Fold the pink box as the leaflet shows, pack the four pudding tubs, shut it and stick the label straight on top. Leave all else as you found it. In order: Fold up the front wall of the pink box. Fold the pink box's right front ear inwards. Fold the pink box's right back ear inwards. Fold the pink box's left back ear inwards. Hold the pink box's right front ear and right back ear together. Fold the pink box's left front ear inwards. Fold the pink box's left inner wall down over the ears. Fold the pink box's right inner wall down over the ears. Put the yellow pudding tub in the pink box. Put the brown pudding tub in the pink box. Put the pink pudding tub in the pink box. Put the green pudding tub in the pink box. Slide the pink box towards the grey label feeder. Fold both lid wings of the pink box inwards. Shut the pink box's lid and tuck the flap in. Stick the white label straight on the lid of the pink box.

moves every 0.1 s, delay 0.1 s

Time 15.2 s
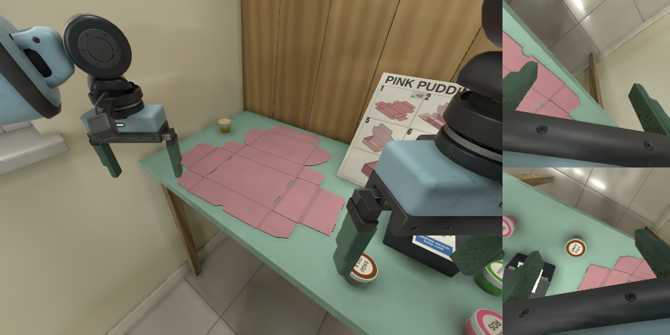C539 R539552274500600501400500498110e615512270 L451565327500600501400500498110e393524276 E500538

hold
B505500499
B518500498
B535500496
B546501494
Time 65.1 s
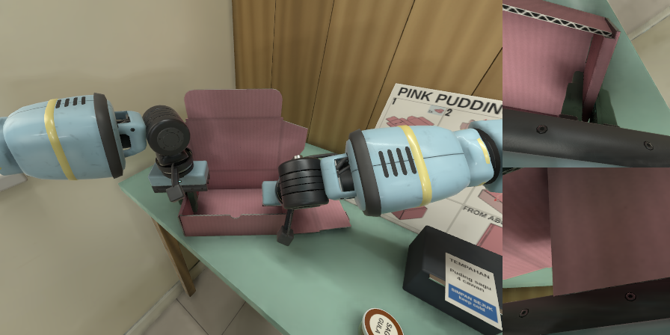C539 R520599342498579561400500497003e590529290 L465598333503600505400503496015e402534284 E500538

hold
L501499501501500499500
L500499504507500501500
L499498507513500502500
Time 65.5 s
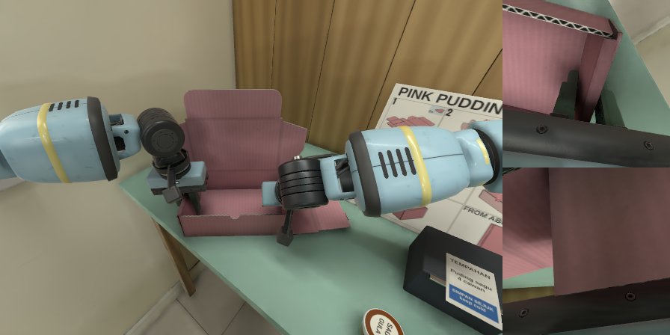C539 R519599342497579561400500496003e591529290 L465599333507600506400507496020e400535283 E500538

L499498509516499503500e495492496
L499498509516499503500e496490496
L499498509516500503500
L499498509516500503500
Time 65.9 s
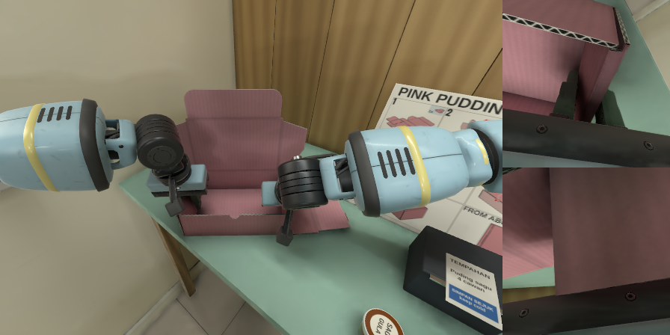C539 R519599342498579561400500497003e590529290 L465598336503596527400504497020e398532282 E500538

L499498509516499503500
L499499509516499503500
L499499510517500504500
L499500509515500504500
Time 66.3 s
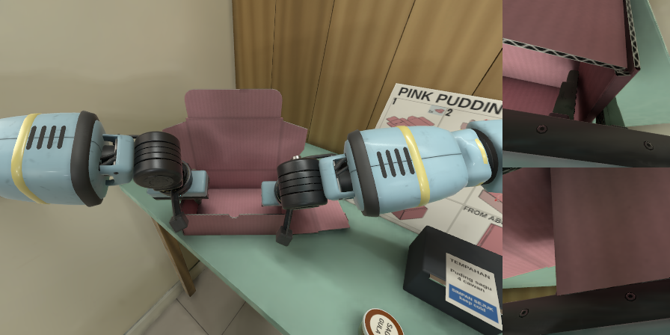C539 R519599342498579561400500497003e590529290 L465597340499587549400500497020e397531281 E500538

L499504505509500502500e502500501
L499509502e503503502
L499509501
L499508500500499501480
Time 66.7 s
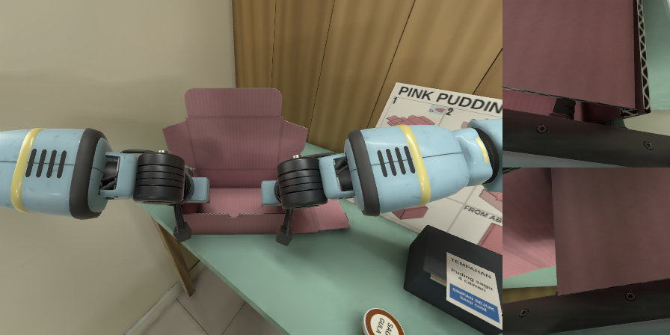C539 R520598342498579561400500497003e590529290 L465597342497579561400498497021e398531281 E500538

hold
hold
L499508501
hold
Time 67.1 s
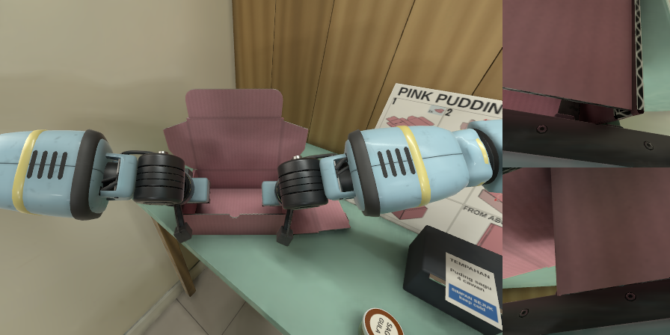C539 R520599342498579561400500497003e590529290 L464597342497579561400499496011e397532281 E500538

hold
L500512501
L500514501501499502511
L500515501
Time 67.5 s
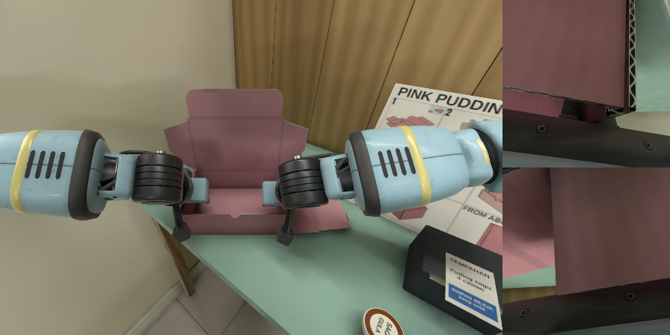C539 R520599342498579561400500497003e591529290 L464597342498579561400499497009e397532281 E500538

hold
hold
L500513502
L500515502
L500517502
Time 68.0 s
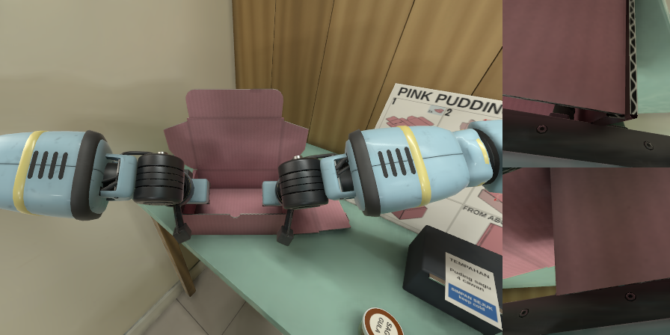C539 R520599342498579561400500497003e591529290 L464598342497580560400499497020e397532281 E500538

L500518502
L500516502
L499506502502499499500
L499497502503499498480
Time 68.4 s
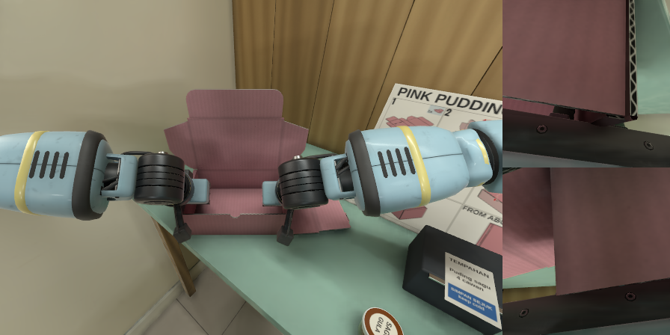C539 R520599342498579561400500497003e591529290 L465598342497580560400499497020e397533282 E500538

L499495503
L500496502
hold
hold
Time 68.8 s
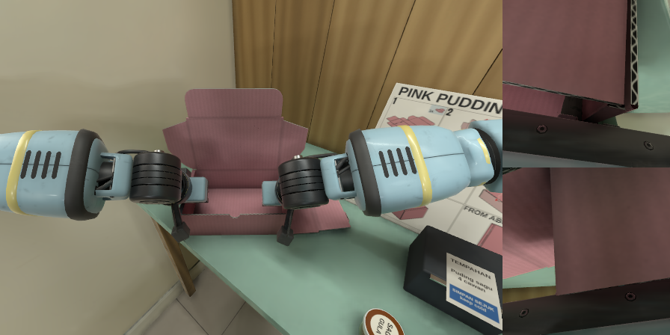C539 R520598342498579561400500497003e591529290 L464597342498579561400500497009e396533280 E500538

hold
R500503500499500499521
hold
R500502500
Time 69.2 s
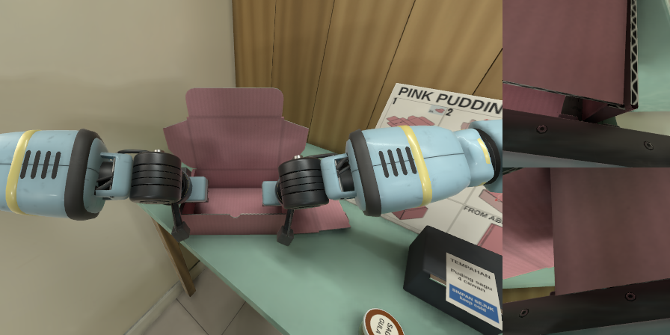C539 R520599342498579561400500496018e591529290 L464596342498579561400500497009e396533280 E500538

L500501500500499499500
R500499499 Le501497500
R500489491
R501475481
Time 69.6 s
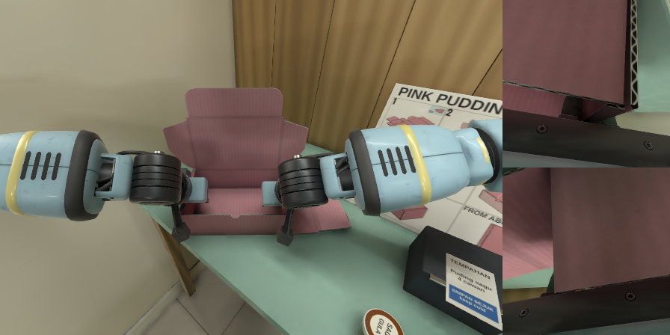C539 R520599341498580560400500496024e590529290 L464597342498579561400501497009e396533280 E500538

R502464476 L501500500
R504460476499500501500e513475487
R511461486493499503500e518478484 L500500500500500497500
R518462497487499504477e525484482 L498500499500500494500
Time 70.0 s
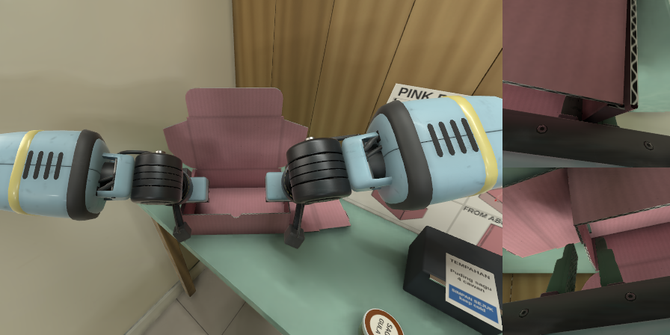C539 R521583331497580559400499496024e595521286 L465597342499579561400501496009e397532281 E500538

R523463506484499506500e526491483 L498500499501500490500
R525464509484499507500e525495484 L498501500501500486500
R528465511485499508500 L497501501500500483500
R531469511486500508500 L497501500500500482500
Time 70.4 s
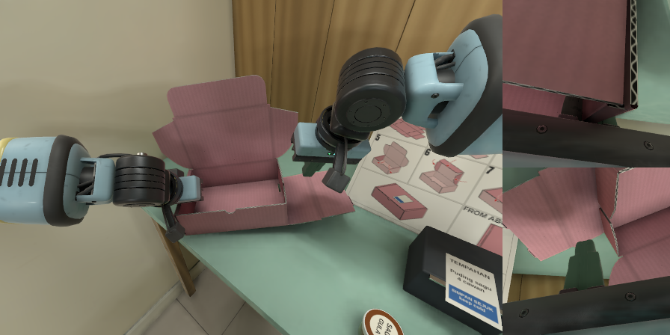C539 R531567333488591540401490495000e605516279 L464597342512578562402518496009e391535277 E500538

R538478508491500505500 L497500500501500485500
R543490504 L498500500501500488500
R538507502 L499500500500500493500
R528521501e518511489
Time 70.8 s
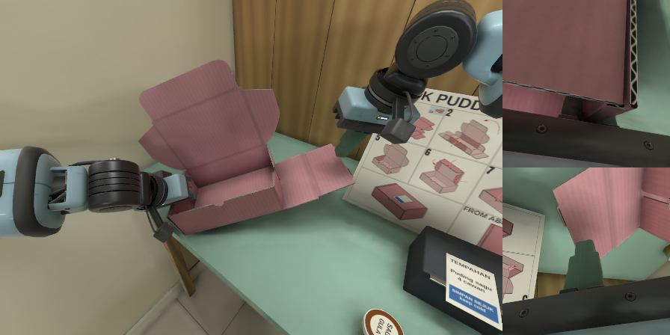C539 R548560336483594530402483496000e615518273 L462597342527573562407538496009e382540271 E500538

R513527500e509508495
R501525500500500500500
R497515499
R499505500
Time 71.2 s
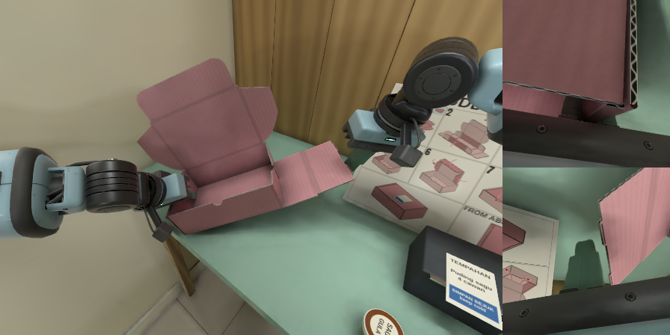C539 R552570337483594530402483496000e620522270 L462597342528573562408538496009e382541270 E500538

R500500500
hold
R498499500
R492494499499500501500 L501500500500500502500
R485489498499500503500 L501500500500500505500
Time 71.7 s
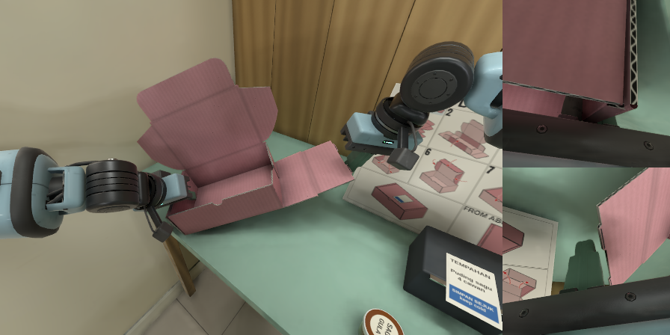C539 R551570337482594530402483496000e620523271 L462597342527573562407538496009e382541270 E500538

R484495498497499504500 L502499500500500510500e511489509
R485505498494499505500 L503499500500500514500
R485513500493499506500 L504500500500500516500
R484516500493498506500 L504500500500500515500
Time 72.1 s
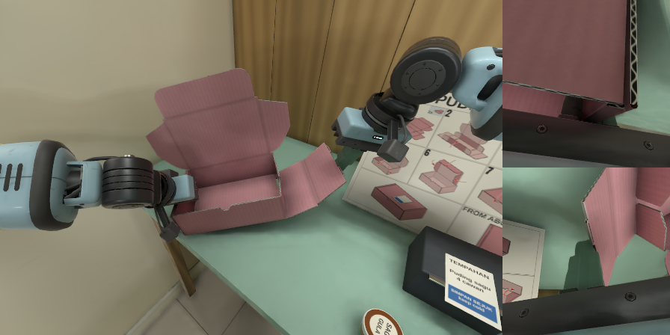C539 R545569336477594524403477497000e617523273 L463597342514577562402521496009e387537274 E500538

R482515499494498505500 L504500500500501514500
R480513499494498504510e495505505 L503500500500501512500e519490511
R475506500495499501509e480499514 L502500500500501507500
R469498500495499497517
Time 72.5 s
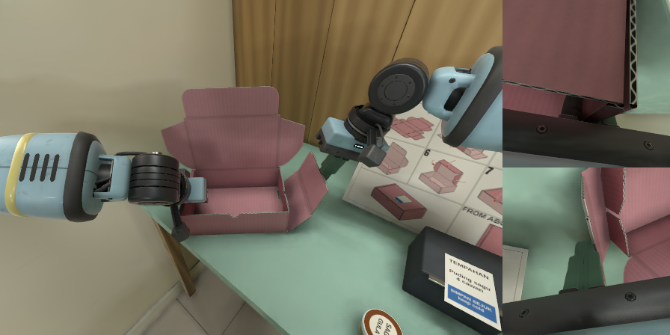C539 R537575336470594514405470497006e613527277 L464597342499579561400501496009e395534280 E500538

R466496499495498494500
R466497499496498493536
R471506499496499489500
R475514499497500485540
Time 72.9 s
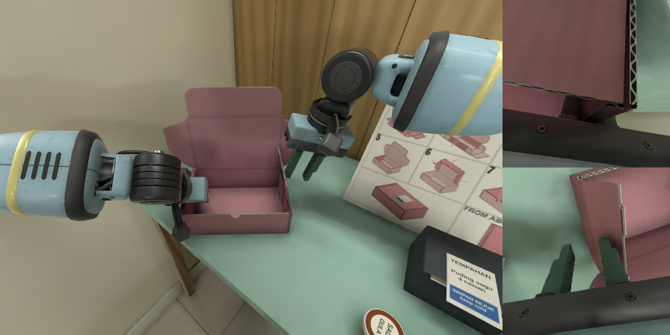C539 R523574335479597507402479496038e599523285 L464597342499579561400501497009e396532280 E500538

R480522499498500485528e457496513
R485527499500500487508
R494524500501500492500
R500519500500500497493
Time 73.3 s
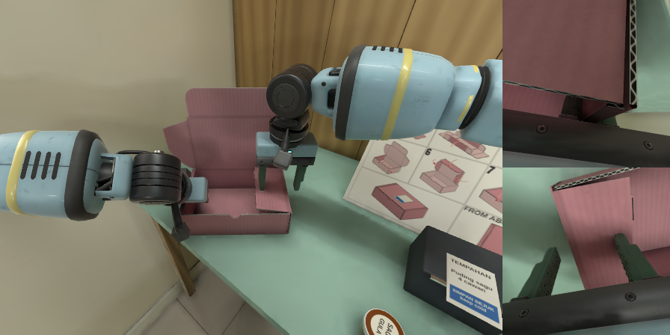C539 R516583334499600505400499497066e582522290 L464597342499579561400501497009e396532280 E500538

R501516500
R500517500500500500494
R500517500
R501517500500499500492
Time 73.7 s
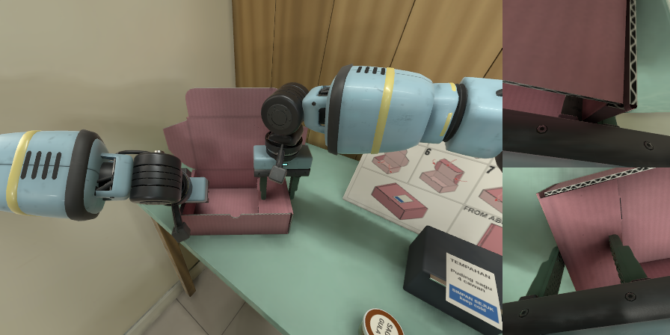C539 R516590335500600505400500497054e580525291 L464597342499579561400501497009e396532280 E500538

R503517500
R505516500500500499500
R504514500500500497500e496501501
R501511500500500496492e491500502
